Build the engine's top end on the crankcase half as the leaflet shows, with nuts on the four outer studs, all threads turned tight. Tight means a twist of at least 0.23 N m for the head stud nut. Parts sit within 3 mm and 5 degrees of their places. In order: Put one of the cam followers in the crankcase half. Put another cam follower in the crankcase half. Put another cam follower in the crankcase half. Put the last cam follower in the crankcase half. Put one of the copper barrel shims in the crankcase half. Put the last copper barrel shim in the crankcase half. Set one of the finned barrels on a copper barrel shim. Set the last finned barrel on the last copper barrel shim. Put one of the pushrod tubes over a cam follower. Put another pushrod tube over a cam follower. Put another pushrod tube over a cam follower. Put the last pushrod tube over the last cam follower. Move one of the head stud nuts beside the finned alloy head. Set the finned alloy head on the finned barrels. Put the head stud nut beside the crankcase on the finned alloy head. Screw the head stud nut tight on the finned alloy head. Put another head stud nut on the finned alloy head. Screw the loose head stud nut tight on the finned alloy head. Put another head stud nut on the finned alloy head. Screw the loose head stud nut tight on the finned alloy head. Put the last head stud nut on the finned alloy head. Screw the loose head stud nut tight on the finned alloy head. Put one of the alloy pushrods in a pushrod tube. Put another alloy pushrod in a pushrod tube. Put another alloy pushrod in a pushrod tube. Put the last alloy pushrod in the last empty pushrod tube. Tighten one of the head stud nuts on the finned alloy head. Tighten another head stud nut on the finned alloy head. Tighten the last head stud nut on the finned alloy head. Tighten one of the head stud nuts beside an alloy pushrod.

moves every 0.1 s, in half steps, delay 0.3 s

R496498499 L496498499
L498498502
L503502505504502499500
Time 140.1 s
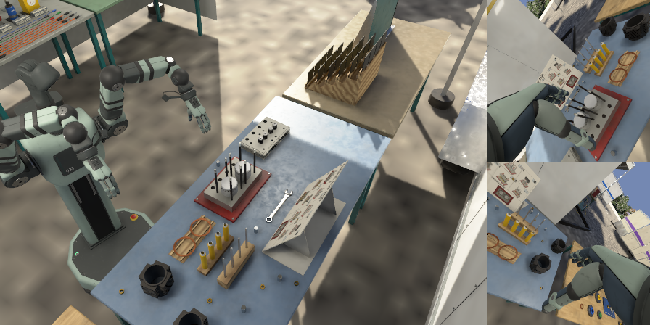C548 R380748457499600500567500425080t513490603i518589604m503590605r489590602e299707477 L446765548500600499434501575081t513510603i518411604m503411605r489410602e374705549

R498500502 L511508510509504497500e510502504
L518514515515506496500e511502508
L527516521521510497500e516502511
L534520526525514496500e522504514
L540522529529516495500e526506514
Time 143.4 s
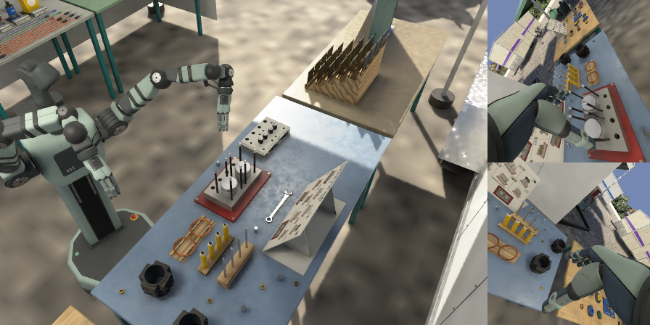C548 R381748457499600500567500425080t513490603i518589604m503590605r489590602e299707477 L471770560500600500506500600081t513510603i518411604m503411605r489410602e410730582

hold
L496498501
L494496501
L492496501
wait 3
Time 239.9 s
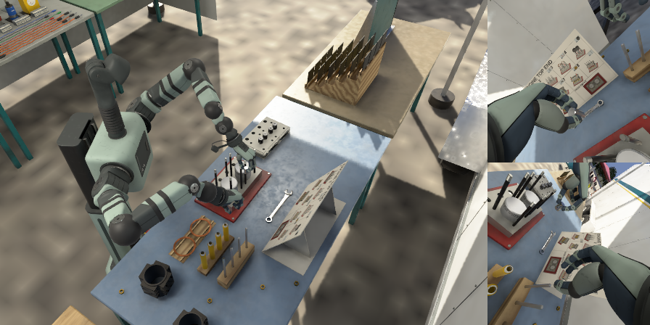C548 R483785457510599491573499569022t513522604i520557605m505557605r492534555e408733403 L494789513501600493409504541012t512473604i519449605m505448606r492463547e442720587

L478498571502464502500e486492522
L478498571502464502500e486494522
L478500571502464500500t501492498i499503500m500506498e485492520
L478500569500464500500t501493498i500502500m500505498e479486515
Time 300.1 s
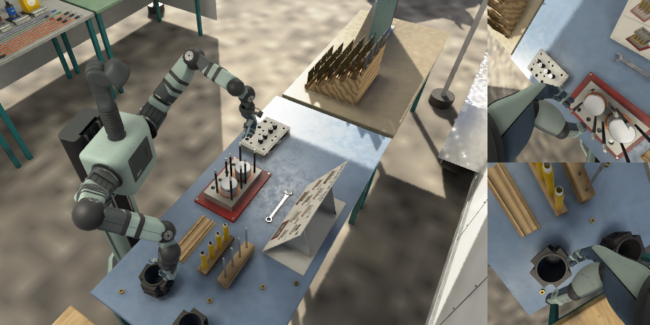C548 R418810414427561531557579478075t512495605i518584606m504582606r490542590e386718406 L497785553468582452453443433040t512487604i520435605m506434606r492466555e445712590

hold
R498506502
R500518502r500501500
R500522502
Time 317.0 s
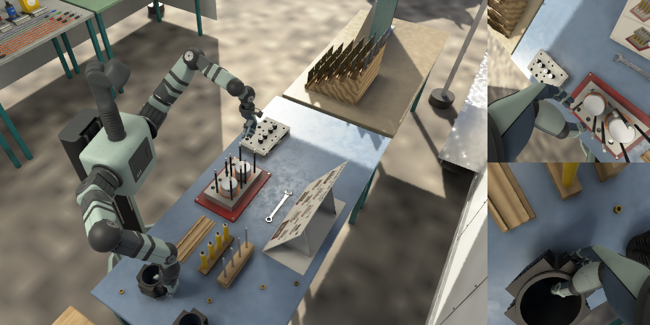C548 R414840415427562530558579479059t512514607i518588605m503584606r489586602e394735399 L497785553468582452453443432040t512487604i520435605m506434606r492466555e445712590

Rt500499500i500501500m500501500r500501500
hold
hold
Rt500499500m500499500r500499501
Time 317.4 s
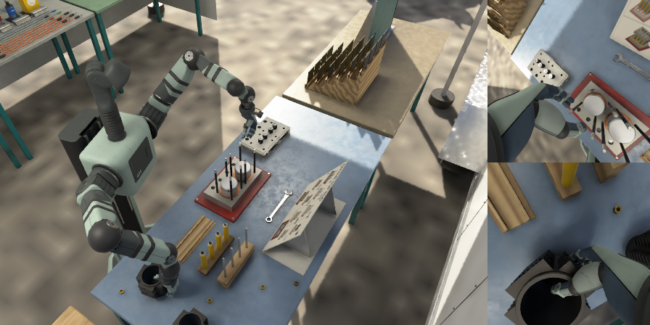C548 R414840415427562530558579479060t512514607i518589604m503585606r489587602e394735399 L497785553468582452453443432040t512487604i520435605m506434606r492466555e445712590

Rt500498501m500499501r500500501
hold
Rt500499500i500497501
R498500502r500498500
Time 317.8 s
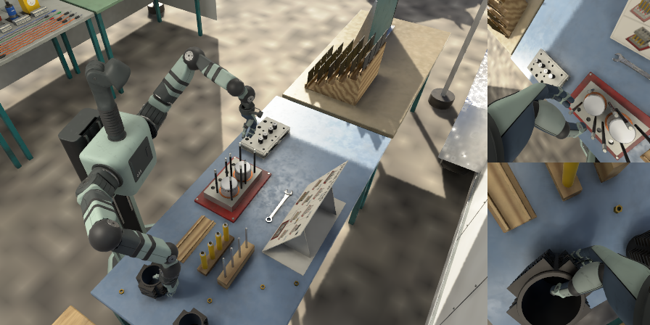C548 R414839415426560530557580479065t512512607i518591603m503588606r489589602e394735400 L497785553468582452453443433040t512487604i520435605m506434606r492466555e445712590

R496500501500502500500t501489498i500494502m500499499r500499500
R495498503t501502500i500489503m500496499r500498500
R495498503t502518500i499483504m500492500r500496501
Rt502526499i499481504m500491500
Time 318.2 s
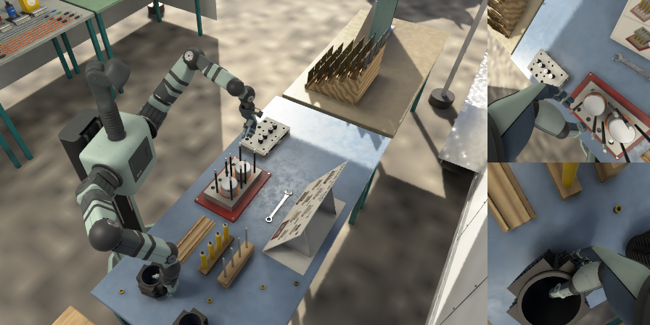C548 R414839415426561530557579479067t511509607i518590604m503588607r489589602e394735400 L497785553468582452453443433040t512487604i520435605m506434606r492466555e445713590

Rt502522497i499481503m500491500r500496501
Ri499480503m500490500
Rt501514498i499479504m500489500r501495501
Rt500510498m500489500
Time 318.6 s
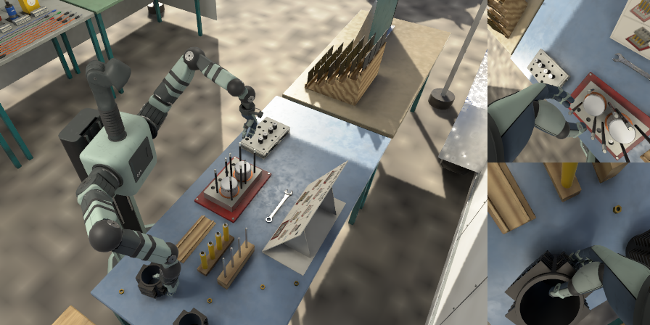C548 R414840415427562530558579479060t512513607i518587605m503586606r489588603e394735399 L497785553468582452453443433040t512487604i520435605m506434606r492466555e445713590

hold
hold
hold
hold
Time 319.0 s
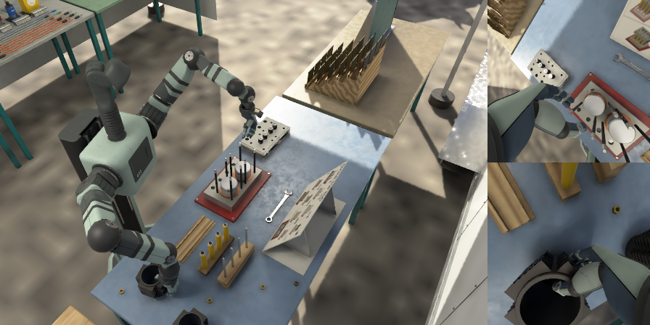C548 R414840415428562530558578478053t513519605i518586605m503584606r490586603e393735399 L497785553468582452453443433040t512487604i520435605m506434606r492466555e445713590

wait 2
R494488501
R494482501
R498476502
R502472502t499509500
R501472504
R504468503
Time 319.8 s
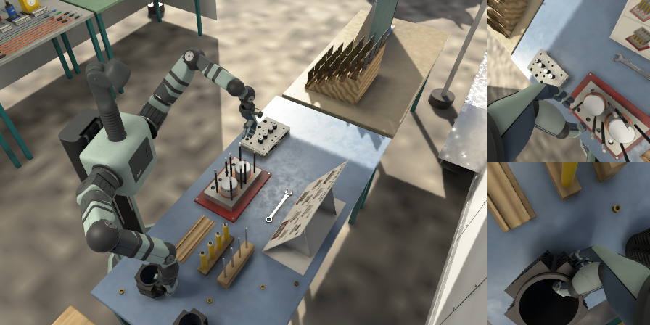C548 R413838415427562530558579479056t513518605i518587605m503586606r490587603e392734399 L497785553468582453453443432040t512487604i520435605m506434606r492466555e445713590

R502474500t500516498r500497501
Rt501518498i500479504m501489500
hold
hold
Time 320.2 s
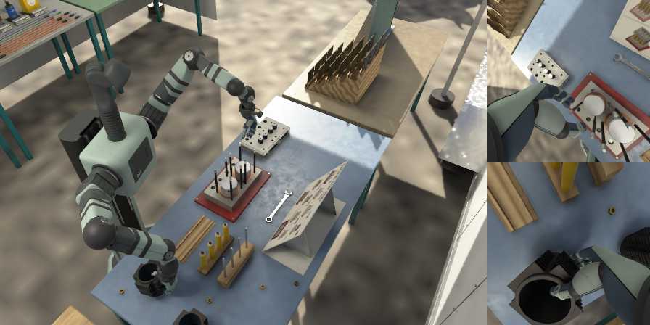C548 R414834415427562530558579479064t512511606i518588604m503587606r490588603e391731400 L497785553468582452453443433040t512487604i520435605m506434606r492466555e445712590

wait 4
Rr500497500
hold
hold
hold
R500500502r500496501e509512497
R500508502e514518498
R497510504
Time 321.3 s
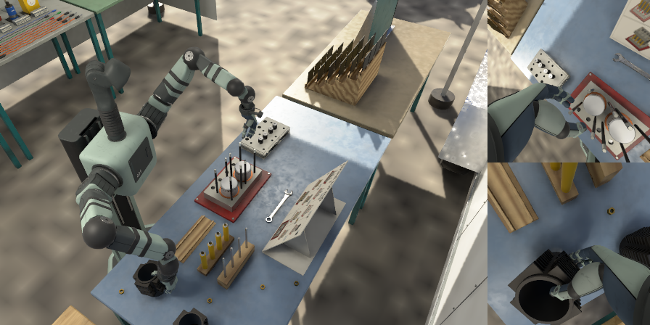C548 R414834415427561530557579479064t512511606i518588604m504587606r490588602e391731400 L497785553468582452453443432040t512487604i520435605m506434606r492466555e445712590

R495512503t503519498
R495514503
R495514503
Rt503515499m499489500r499496501
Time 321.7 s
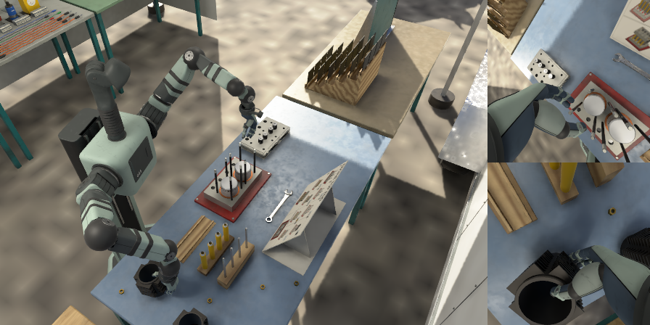C548 R414836415427561530557579479062t511511606i519587605m504586606r490587602e392734399 L497785553468582452453443433040t512487604i520435605m506434606r492466555e445712590

R495498503
R493500503t503511500i498481503r499495501
hold
hold
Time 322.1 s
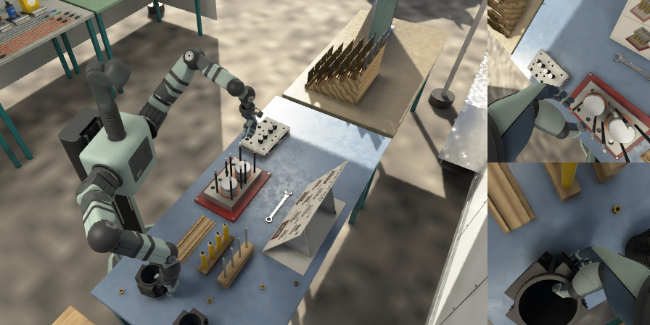C548 R414839415427561531557579479056t512517605i519586605m504585606r490587603e393735399 L497785553468582452453443432040t512487604i520435605m506434606r492466555e445712590

Rt504514499i499483503r500497500
hold
hold
hold
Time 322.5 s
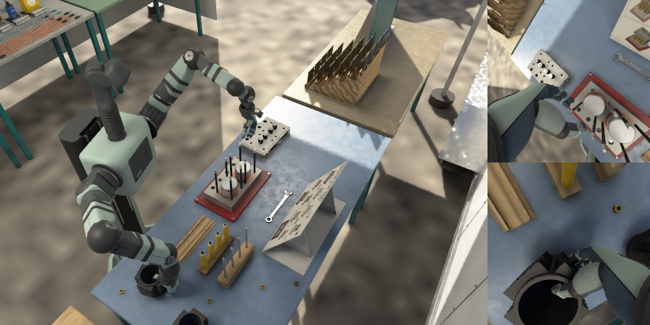C548 R414839415427561531558579479057t512515606i518585606m504584606r489586603e393735399 L497785553468582452453443433040t512487604i520435605m506434606r492466555e445712590

Rr500496501
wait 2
R497498504t502507500i499492502m500495500r500498500
Rt499500500i500501500m500501500r500500499
Rt500499500r500501500
hold
Rt501499500i500499500m500499500r500500501
Ri500499500m500501500r500501500
Rt501494501r500501500
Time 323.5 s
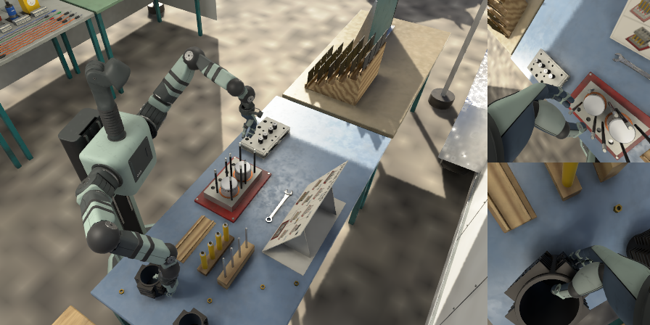C548 R414839415427561531557579479061t511513606i518588605m504587606r489588602e393735399 L497785553468582452453443433040t512487604i520435605m506434606r492466555e445712590

Rt501483499i500501500m500502500
Rt502476496i500502499r500501500
Rt502478494m500501499
Rt500490497i499502499m500501499r501501500
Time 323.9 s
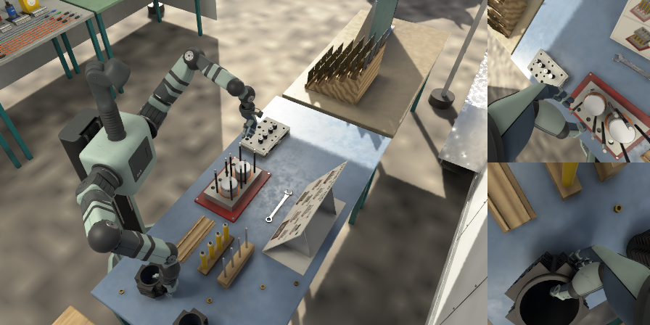C548 R414839415427561531557579479069t512506606i518587605m504588606r489589602e394735399 L497785553468582452453443433040t512487604i520435605m506434606r492466555e445712590

Rt499499500
hold
Rt500502501i500503499
hold
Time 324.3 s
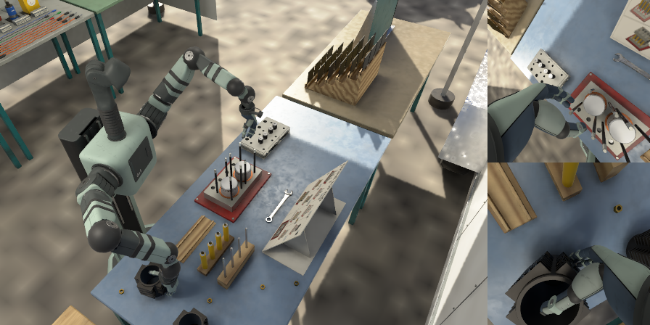C548 R414839415427561530557580479080t513488602i517588605m504589605r490590602e394735399 L497785553468582452453443433040t512487604i520435605m506434606r492466555e445712590

Ri500503499
R495498503500498502500i500501500
R493498505499494504500i500499500
R493498505501492504500
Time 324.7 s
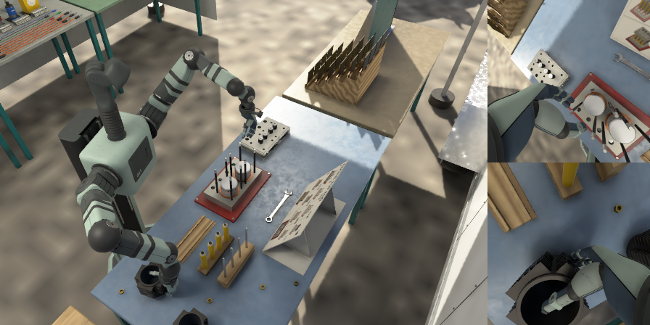C548 R414839415426561530557580479080t513489603i517590604m504590605r490590602e394735399 L497785553468582452453443433040t512487604i520435605m506434606r492466555e445712590

R493496503501494504500
R495494503i501498501
Ri501497502
Rr500498500
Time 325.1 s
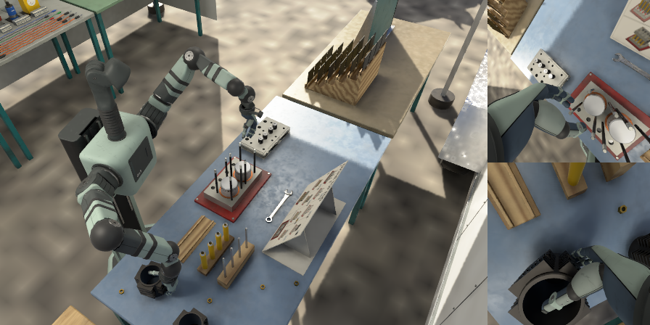C548 R413839416423558527555581482080t513490603i517591603m504590605r490591602e396735400 L497785553468582452453443433040t512487604i520435605m506434606r492466555e445712590

Ri500494502
Ri500494502m500498501
Rr500497501
Rt500503501i500498501m500499500r500499501
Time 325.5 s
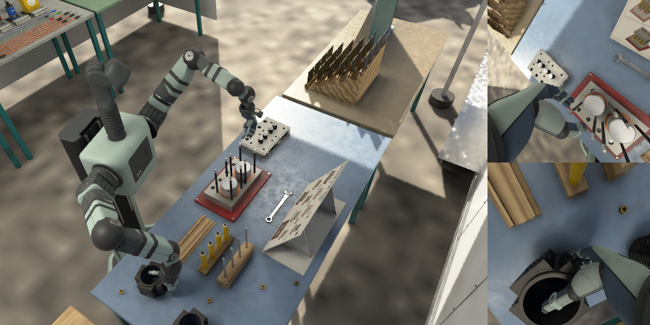C548 R413839416423558527555581482080t513490603i518592603m504591605r490591602e396735400 L497785553468582452453443433040t512487604i520435605m506434606r492466555e445712590

Rt500507501
Rt500508501i500499500
Rt500505500r500499500
Rt500505500
Rt500505500
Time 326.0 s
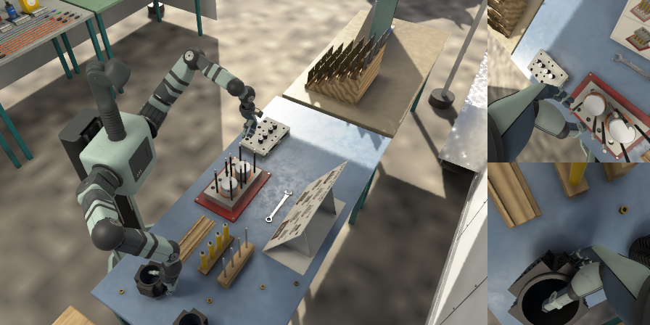C548 R413839416423558527555581482080t513494604i518591604m504590605r490591602e396735400 L497785553468582452453443433040t512487604i520435605m506434606r492466555e445712590

Rt500505500
Rt500505500
Rt500506500
Rt499508500
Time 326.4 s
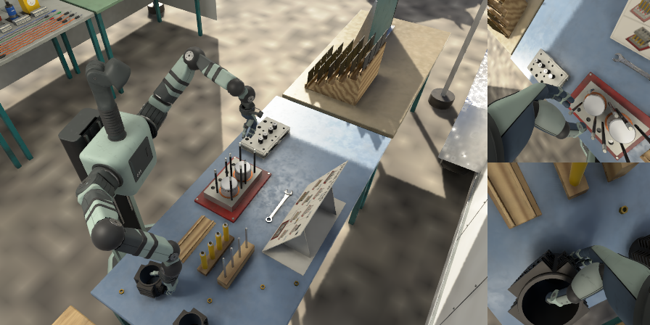C548 R413839416423558527555581482076t513502605i518591604m504590605r490591602e396735400 L497785553468582452453443433040t512487604i520435605m506434606r492466555e445712590

Rt499509500
Rt500511500
Rt500511500
Rt500512500
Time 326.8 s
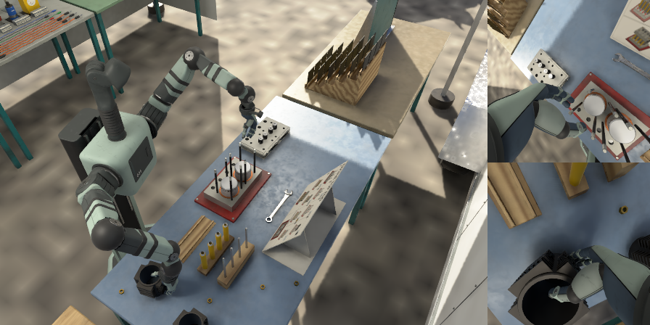C548 R413839416423558527555581482068t512510605i518591604m504590605r490591602e396735400 L497785553468582452453443433040t512487604i520435605m506434606r492466555e445712590

Rt500512500
Rt501510499i500495502m500497501r500498501
R496498501t502519494i499487504m500492501r500495501
Rt503528488i499479505m500487501r500492502
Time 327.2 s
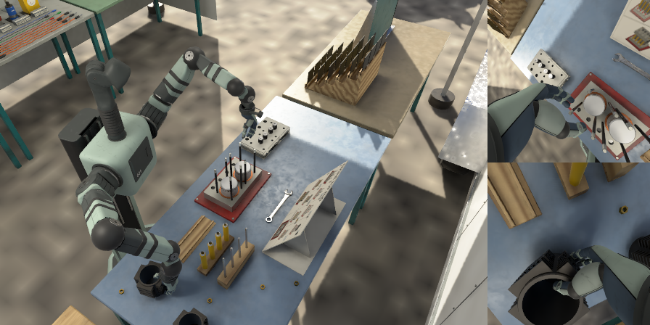C548 R413839416423558527555581482057t512521605i518591603m504591605r490591602e396735400 L497785553468582452453443433040t512487604i520435605m506434606r492466555e445712590

Rt503528488i499477505m500486501
Rt503523491r500492502
Rt502518494
hold
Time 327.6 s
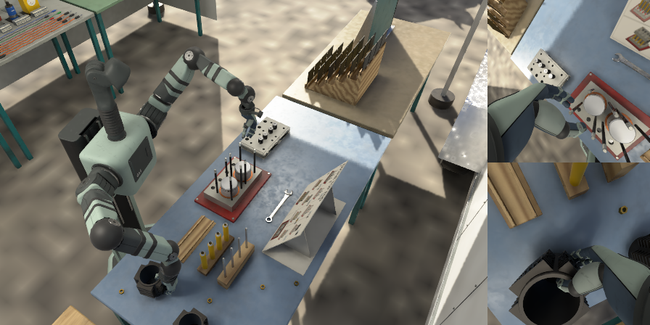C548 R413839416424559527556581482046t513531601i518591604m503590605r490591602e395734400 L497785553468582452453443433040t512487604i520435605m506434606r492466555e445712590

hold
hold
hold
R498490500
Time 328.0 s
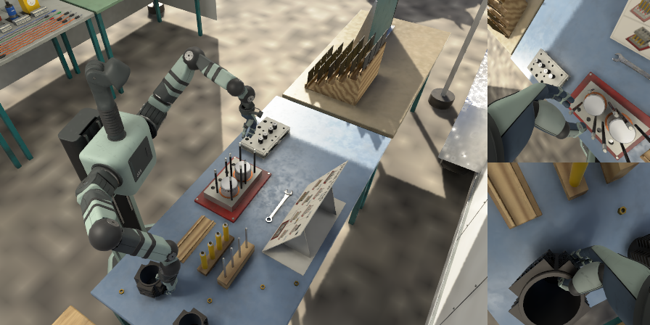C548 R413839416424560527557580482045t513532601i518591604m503590605r489591602e394734400 L497785553468582452453443433040t512487604i520435605m506434606r492466555e445712590

R498482500
R498476502t501515494
R499470504t502517492i500478505m500487501r500495501
R497470504m500488501r500497501
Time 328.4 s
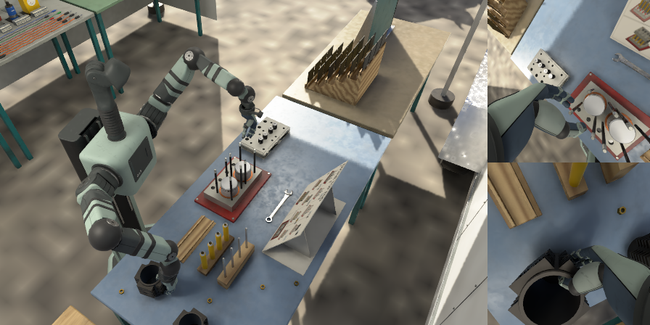C548 R412838416424559527556581482044t514535601i517592603m503592605r489590602e394734400 L497785553468582453454443432040t512487604i520435605m506434606r492466555e445713590

R497478504t501513494i500481504r500498500
R500488502i500481504m501490501
Ri500480504m501489501r500499500
Rr500499500
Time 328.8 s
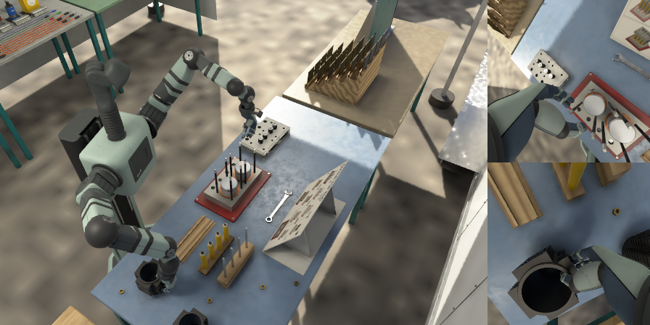C548 R412833416424560527557580481035t515541599i517588604m503588605r490584603e392731400 L497785553468582452453443433040t512487604i520435605m506434606r492466555e445712590

hold
Ri501485503m500491500
Rt500504499i501489502m500493500
Rt497481507i501503498m500502498r500505498
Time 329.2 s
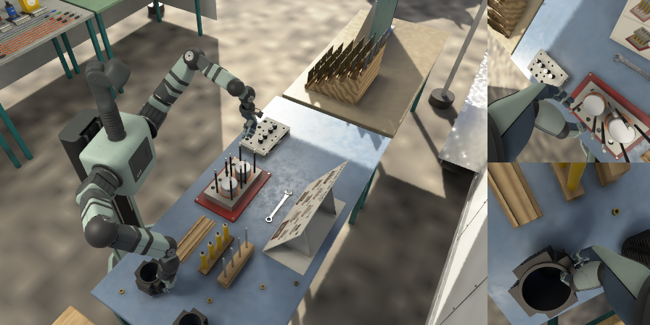C548 R413833416424559527556580481033t515541600i517587605m503586606r490583603e392731401 L497785553468582453453443433040t512487604i520435605m506434606r492466555e445712590

Rt497453503i501516490m501514493r500513495
Rt500435490i501521487m501523488r500523489
R498498502t500450487i500516490r500523487
Rt498470485i500509493
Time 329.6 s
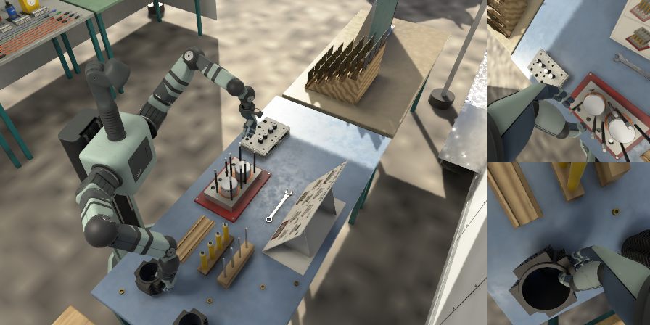C548 R413832416424559527556581482054t512523606i517591602m503589603r490587602e393730401 L497785553468582452453443433040t512487604i520435605m506434606r492466555e445712590

Rt500488491i500504496m500505496r500508494
hold
Rt501500501i500498502m500497502r500497502
R500506500501504504500t500506505i500494505m500493505r500493506
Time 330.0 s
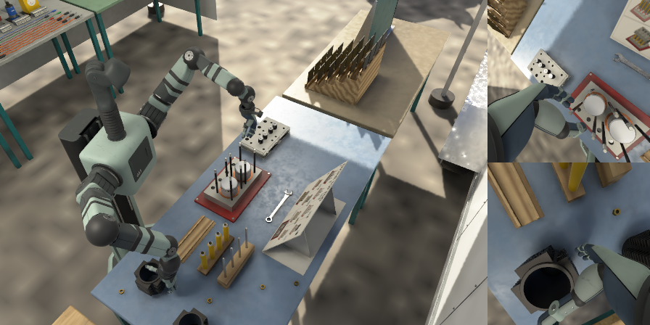C548 R413832416423558527555581482080t512471592i518609591m504609593r489610589e393730401 L497785553468582452453443433040t512487604i520435605m506434606r492466555e445712590

R500512500505510509500t500510508i500490508m500490508r500490508
R500514500506514511500t500508506i500495504m500499501r500494504
R500514500506514511500t500504502i500498501m500499500r500496503
R500512500506512511500t500494495i500499501m500498501r500497501
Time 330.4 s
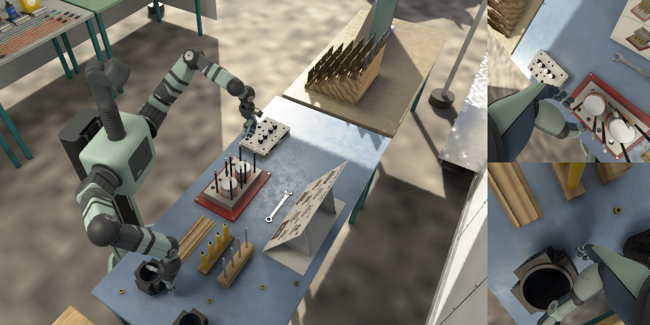C548 R413833416422555531551584481080t513475595i518604595m504604597r490605594e395732401 L497785553468582452453443433040t512487604i520435605m506434606r492466555e445712590

R500510502505512509500t500496497i500496503m500495503r500497502
R495508503t500501500m500496503
R493506505t500503502m500497502
R491504505500502500500t500504503
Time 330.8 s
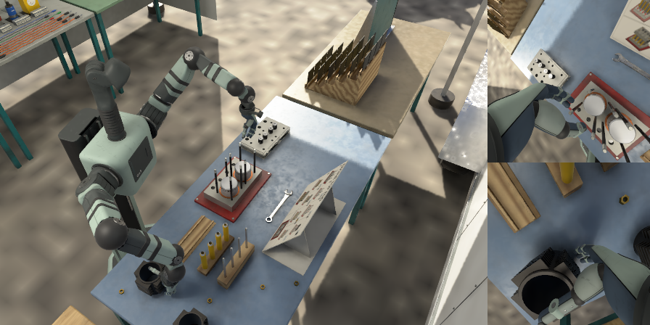C548 R413836416421546541542589480080t513475595i518601597m504601598r490600596e399736401 L497785553468582452453443433040t512487604i520435605m506434606r492466555e445712590

R489502504t500504502
R489502506t500506503i500496502m500498501
R489502506t500514505i500490504m500495502
Rt500500501i500500499m499500500
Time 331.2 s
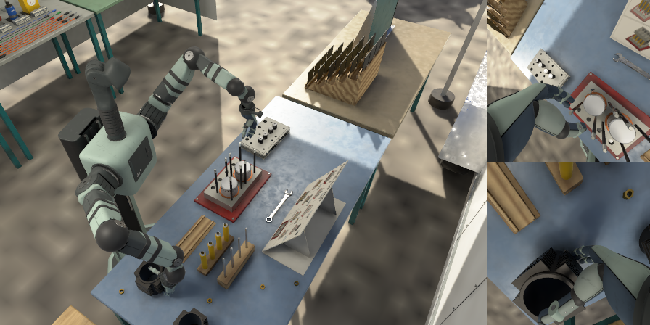C548 R412837417422546542541589480080t513479598i518598599m504598600r490599597e398737401 L497785553468582452453443433040t512487604i520435605m506434606r492466555e445712590

Rt500497499i500501500m500502500
Ri500502499
hold
Ri500499500
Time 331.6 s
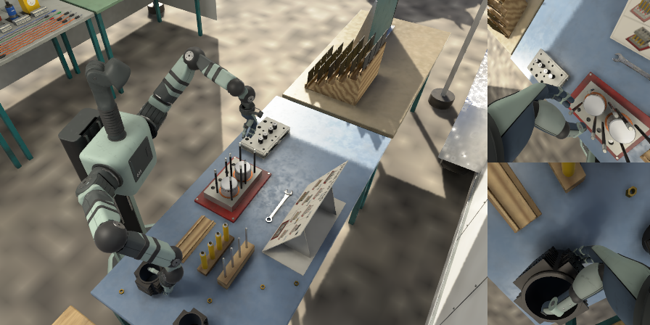C548 R411838418422546542542589480080t513484600i518597599m503597601r490599597e397737400 L497785553468582452454443433040t512487604i520435605m506434606r492466555e445712590

R498496502
R496494501t500502501m500497501r500498501
Rt500505502m500494503r500495503
Rr500497502
Rt500503502m500493503r500500499
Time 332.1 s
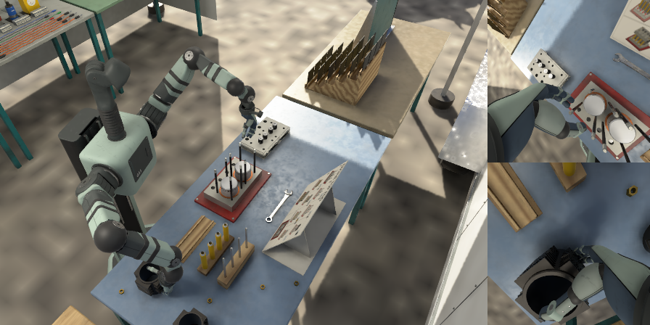C548 R411837418422546542542589480080t513482599i518599599m504598601r490599597e397737400 L497785553468582452453443433040t512487604i520435605m506434606r492466555e445712590

Rt500501501m500492503r500501499
hold
Rt500502501m500492502
Rt500504502m500491502
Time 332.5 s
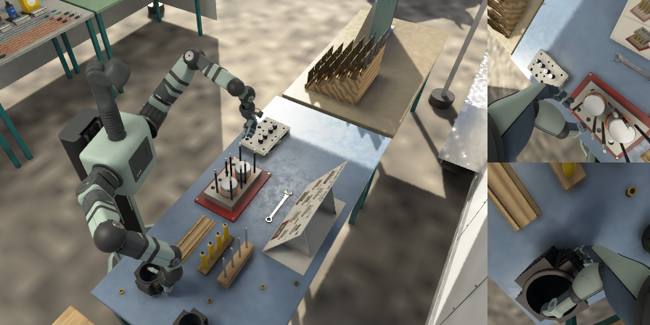C548 R411837418422546542542589480080t513486601i518599598m504597603r490598598e397737400 L497785553468582452453443433040t512487604i520435605m506434606r492466555e445712590

hold
Rt500504501
Rt500504501
Rt500503501
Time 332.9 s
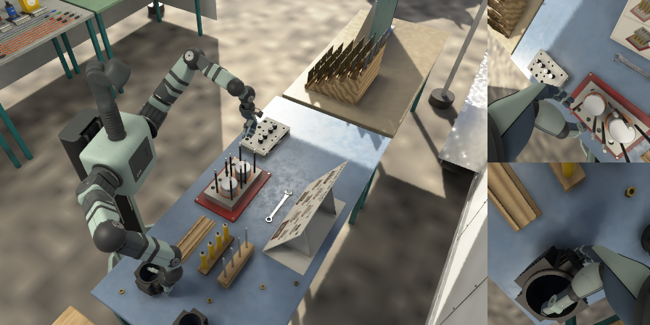C548 R411837418422547542542588480080t513489603i518599599m503596603r490598597e397737400 L497785553468582452453443433040t512487604i520435605m506434606r492466555e445712590

Rt500501500
Rm500496500
Rt500501500
Rt500499500m500497500
Rt500498500m500498501
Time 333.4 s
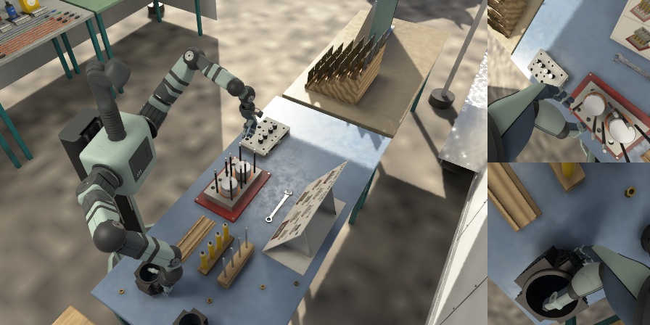C548 R411837418422547542542588480080t513492604i518599599m503596603r490598597e397737400 L497785553468582452453443433040t512487604i520435605m506434606r492466555e445712590

Rt500499500m500498500
Rt500501500
Rt500502501
Rm500499500
Rt500500501
hold
Rt500501500
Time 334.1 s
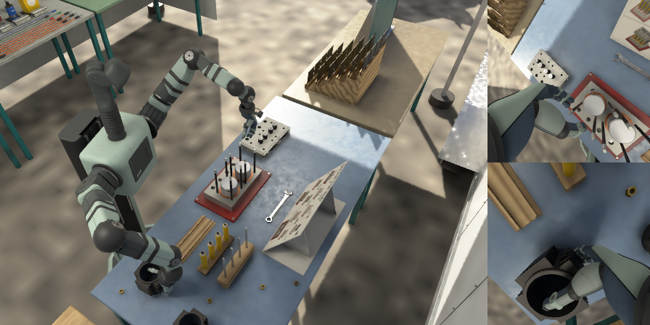C548 R411837418422546542542589480080t513493604i518599598m503597601r490599597e397737400 L497785553468582452453443433040t512487604i520435605m506434606r492466555e445712590

Rt500505500
Rt500501500
Rt500497500i500499501
Rt500494499
Rt500498500
Rt500502500
Rt500505501
hold
Rt500498500
hold
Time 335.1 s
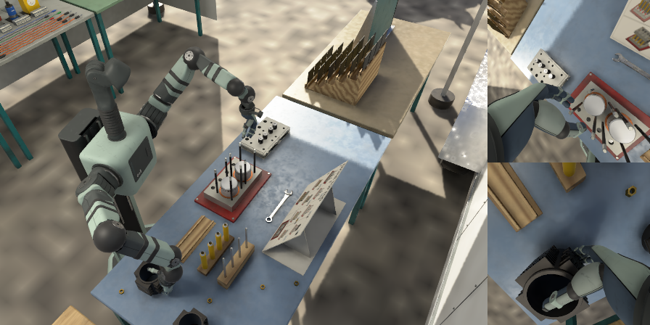C548 R410837418422546542542589480080t513494604i518600598m503597601r490599597e397737400 L497785553468582452453443433040t512487604i520435605m506434606r492466555e445712590

hold
Rt500501500
Rt500505500
Rt500501500
Rt500497500
Rt500494499
Rt500498500
Rt500502500
Rt500505501
Rt500502500
Rt500498500
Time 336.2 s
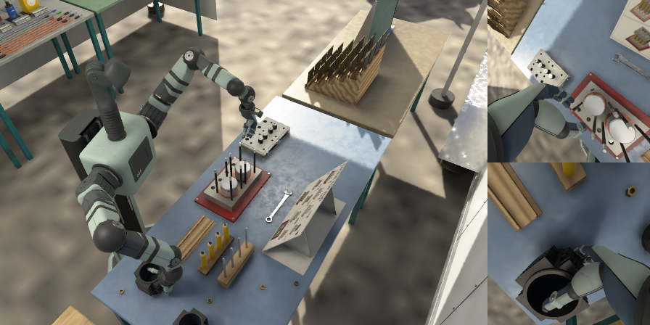C548 R410837418422546542542589480080t513494604i518600598m503597601r490599597e397737400 L497785553468582452453443433040t512487604i520435605m506434606r492466555e445712590

hold
hold
Rt500501500
hold
hold
Rt500499500
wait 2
Rt500501500
Rt500503500
Rt500501500
Rt500498500
Rt500496499
Rt500499500
Rt500502500
Rt500502501
hold
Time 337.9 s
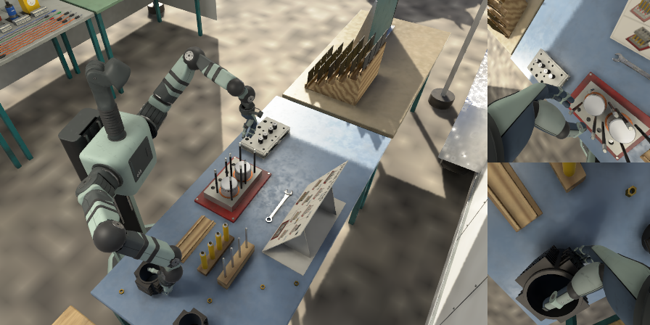C548 R410837418422546542542589480080t513492604i518600598m503597601r490599597e397737400 L497785553468582452453443433040t512487604i520435605m506434606r492466555e445712590

Rt500499500
Rt500501500
Rt500504500
Rt500505500
Rt500498500
Rt500493499
Rt500494499
Rt500499500
Rt500502501
hold
Rt500503500
Rt500506500
Rt500499500
Rt500495499
hold
Rt500499500
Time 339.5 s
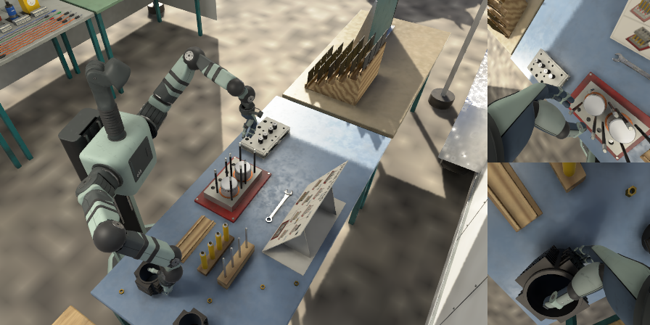C548 R410837418422546542542589480080t513493604i518600598m503597601r490599597e397737400 L497785553468582452453443433040t512487604i520435605m506434606r492466555e445712590

hold
hold
Rt500502500
Rt500504500
Rt500501500
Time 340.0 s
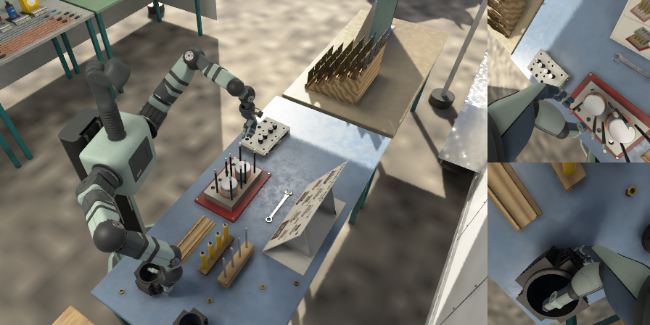C548 R410837418422546542542589480080t513493604i518600598m503597601r490599597e397737400 L497785553468582452453443433040t512487604i520435605m506434606r492466555e445712590

Rt500497500
Rt500499500
Rt500503500
Rt500507500
Rt500505500
Rt500500501
Rt500497500
Rt500498500
Rt500502499
Rt500502500
Rt500501500
Rt500498500
